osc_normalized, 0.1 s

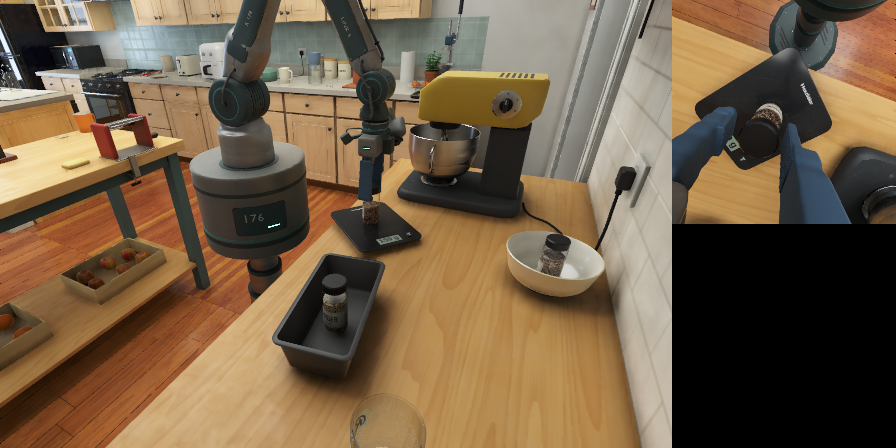R 294 289 101, 1 0 -100, -74 67 -1, 58. Camera 1089 -59 491, -83 25 -50, 31 95 -3

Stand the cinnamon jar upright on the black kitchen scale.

[0.000, 0.000, 0.119, 0.000, 0.000, 0.007, -0.28]
